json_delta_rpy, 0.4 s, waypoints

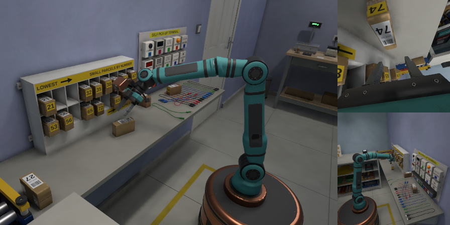R 820 156 143, 42 57 -71, -81 59 0, 59. Base. Camera 386 1201 728, 15 -88 -46, -97 -21 9

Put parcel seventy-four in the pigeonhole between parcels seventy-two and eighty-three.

{"arm": {"position": {"x": -37.8, "y": -61.3, "z": -39.6}, "rotation": {"roll": 16.3, "pitch": -11.5, "yaw": -2.0}}, "base": {"forward": 0.0, "left": -0.1, "turn_left": 0.0}}
